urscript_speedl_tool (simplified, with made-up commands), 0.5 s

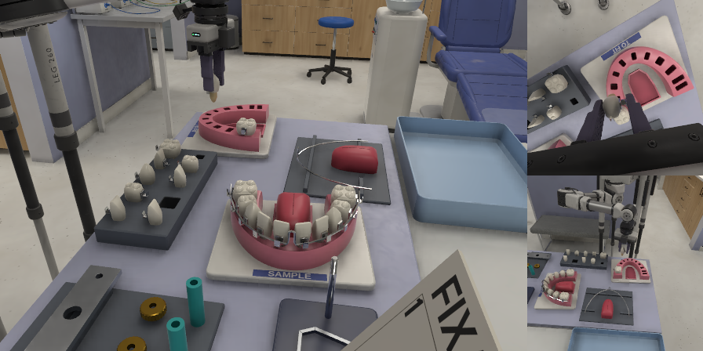R -102 270 869, 0 100 0, 41 0 91, 33. Base. Camera 414, 0 49 87, 100 -1 0

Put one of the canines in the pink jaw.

speedl(in_tool([0.023, 0.091, 0.004, 0.00, 0.00, -0.71]), a=5)
rq_move(196)
set_base([0.000, 0.000, 0.000])
